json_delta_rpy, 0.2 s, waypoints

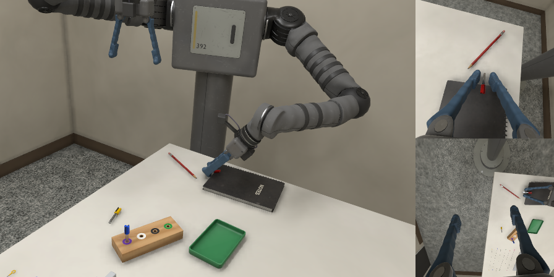R 354 -217 324, 0 0 -100, 13 99 0, 124. L 425 42 23, -18 -57 -80, -95 31 0, 22. Camera 1349 80 574, -90 -5 -44, -10 99 9

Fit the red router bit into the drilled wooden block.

{"right": {"position": {"x": 0.1, "y": 0.0, "z": 0.0}, "rotation": {"roll": -0.1, "pitch": 0.0, "yaw": 0.0}}, "left": {"position": {"x": 1.5, "y": 1.0, "z": 0.1}, "rotation": {"roll": -9.7, "pitch": 2.7, "yaw": -0.2}}}
